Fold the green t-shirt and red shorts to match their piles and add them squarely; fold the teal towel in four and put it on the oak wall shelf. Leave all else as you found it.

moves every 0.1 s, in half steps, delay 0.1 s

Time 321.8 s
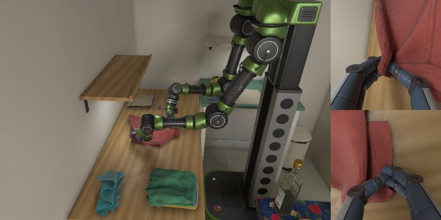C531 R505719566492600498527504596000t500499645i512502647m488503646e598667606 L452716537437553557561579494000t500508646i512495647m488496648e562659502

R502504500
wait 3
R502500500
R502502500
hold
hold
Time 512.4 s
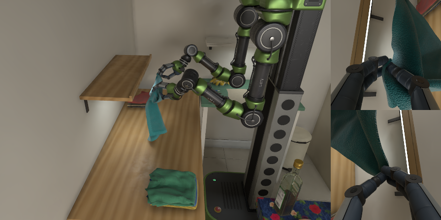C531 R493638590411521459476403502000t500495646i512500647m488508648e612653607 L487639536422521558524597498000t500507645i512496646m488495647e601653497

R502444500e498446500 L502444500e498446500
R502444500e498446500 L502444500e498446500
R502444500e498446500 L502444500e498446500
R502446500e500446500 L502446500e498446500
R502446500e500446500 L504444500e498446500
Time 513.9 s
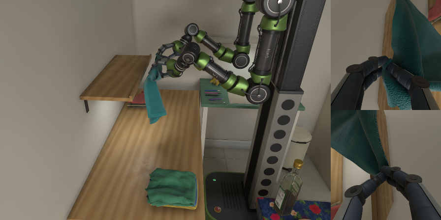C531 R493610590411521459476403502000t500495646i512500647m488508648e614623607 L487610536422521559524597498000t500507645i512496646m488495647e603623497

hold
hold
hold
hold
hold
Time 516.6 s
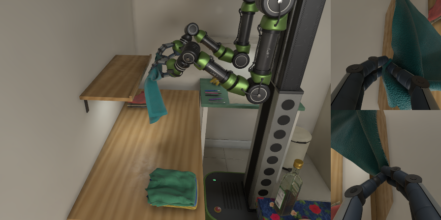C531 R493610590411521459476403502000t500495646i512500647m488508648e613623607 L487610536422521558524597498000t500507645i512496646m488495647e602623497

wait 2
R510500503500498500500 L508500497500504500500
R518502507 L515502493502506498500
R527504512498496500500 L523504488502512498500
R535506517 L529506486504514498500
R539506519498496500500 L533506484504518498500
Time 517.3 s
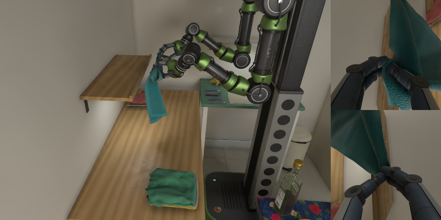C531 R496611592412521457475403503000t500495646i512500647m488508648e616623606 L490611535425521563525597498000t500507645i512496646m488495647e604623497

R539506519 L535508484504518498500
R537506519500496498500 L533508482504518498500
R537508519500496498500 L533508482504518498500
R537508521498496498500 L531508482504518498500
R539508521 L533508484504518498500
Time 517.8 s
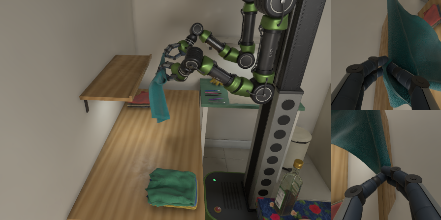C531 R504613596414522455474403503000t500496646i512500647m488507648e623622604 L497613532435519573526597498000t500507645i512496646m488495647e607623497

R539506521498498500500t500516492i500490494m500485493 L533508482504518498500
R539508521500496500500t500516491i500487493m500488494 L535508482504520498500
R539508519500496498500t500518490i500485492m500487493 L533508484504520498500
R539508519498496498500t500520488i500484491m500485492 L533508484504518498500
R537508519498496498500t500497501i500503500m500501501 L533508484504518498500
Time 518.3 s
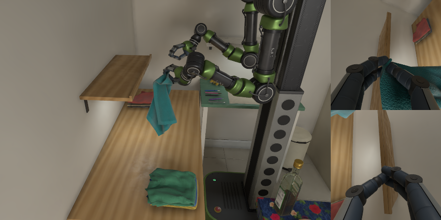C531 R512614600415522452473404503000t500499644i512501647m488503646e628621601 L504615528445518582527596497000t500507645i512496646m488495647e607622497

R537506519 L533506486504518498500
R531506514500496500500i500503500 L529504488504516498500
R525504512t500501499i500500499m500499499 L523502492504512498500
R516502507500498500500t500502499i500499499m500498499 L515502493
Rt500501499
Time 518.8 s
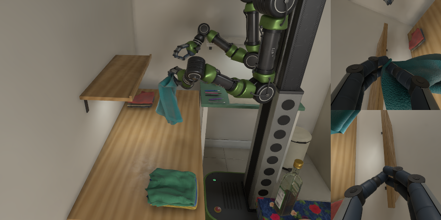C531 R517615603416522451473404503000t500496645i512503646m488504647e631620598 L509616526453516587528596497000t500507645i512496646m488495647e607622498

hold
hold
hold
hold
L502498500
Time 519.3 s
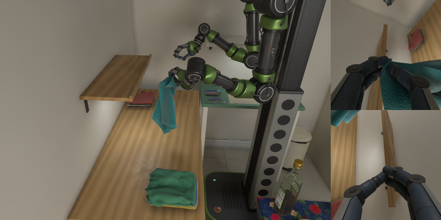C531 R517615603416522451473404503000t500496645i512503646m488504646e631620598 L509616526453516587528596497000t500507645i512496646m488495647e607622498

Ri500500499
Ri500500499
Ri500500501
Ri500499500m500498499
Ri500499500
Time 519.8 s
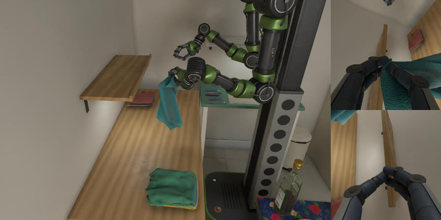C531 R517615603416522451473404503000t500496645i512503646m488504646e631620598 L509616526453516587528596497000t500507645i512496646m488495647e607622498

Ri500500499
hold
hold
hold
hold
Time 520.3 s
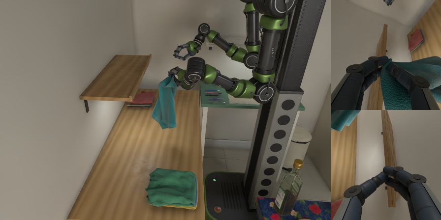C531 R517615603416522451473404503000t500496645i512504646m488504646e631620598 L509616526453516587528596497000t500507645i512496646m488495647e607622498

Ri500499500
hold
hold
hold
hold
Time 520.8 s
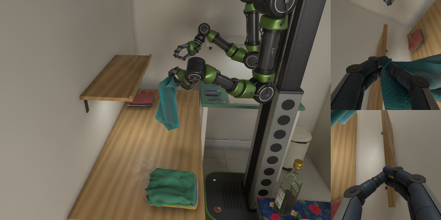C531 R517615603416522451473404503000t500496645i512503646m488504646e631620598 L509616526453516587528596497000t500507645i512496646m488495647e607622498

hold
Ri500500501
Rt500500499i500501500
Ri500501500
Ri500500499
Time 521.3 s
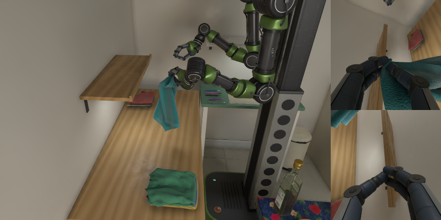C531 R517615603416522451473404503000t500495644i512504646m488503646e631620598 L509616526453516587528596497000t500507645i512496646m488495647e607622498

Rt500501500
hold
hold
hold
hold
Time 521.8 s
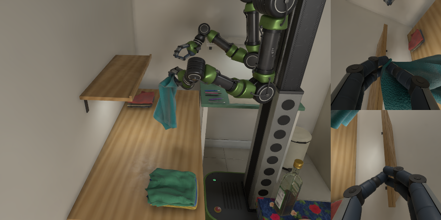C531 R517615603416522451473404503000t500495644i512504645m488503646e631620598 L509616526453516587528596497000t500507645i512496646m488495647e607622498

hold
hold
hold
hold
hold
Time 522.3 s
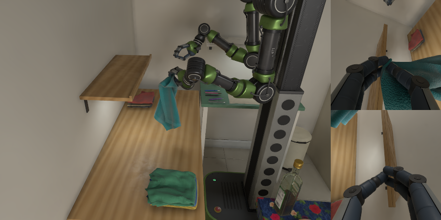C531 R517615603416522451473404503000t500495644i512504645m488503646e631620598 L509616526453516587528596497000t500507645i512496646m488495647e607622498

hold
hold
Ri500499500
hold
hold
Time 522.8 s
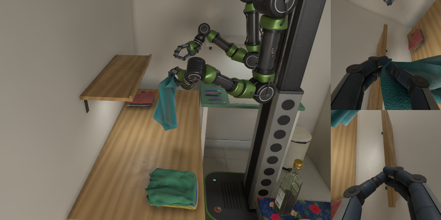C531 R517615603416522451473404503000t500495645i512503646m488503646e631620598 L509616526453516587528596497000t500507645i512496646m488495647e607622498

Rt500501499
hold
hold
hold
hold
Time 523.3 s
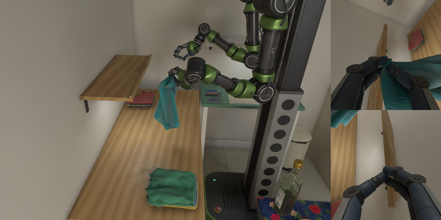C531 R517615603416522451473404503000t500495644i512503646m488503646e631620598 L509616526453516587528596497000t500507645i512496646m488495647e607622498

hold
hold
hold
hold
hold
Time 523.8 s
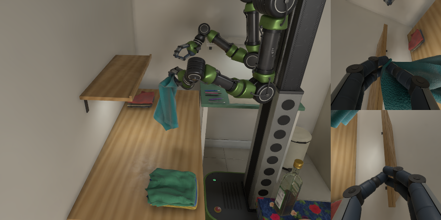C531 R517615603416522451473404503000t500495644i512503646m488503646e631620598 L509616526453516587528596497000t500507645i512496646m488495647e607622498

hold
hold
hold
hold
hold
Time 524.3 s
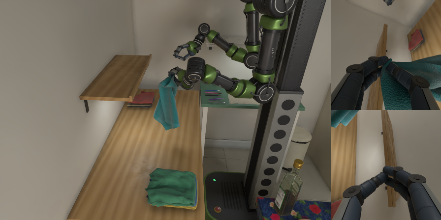C531 R517615603416522451473404503000t500495644i512503646m488503646e631620598 L509616526453516587528596497000t500507645i512496646m488495647e607622498

hold
hold
hold
hold
hold
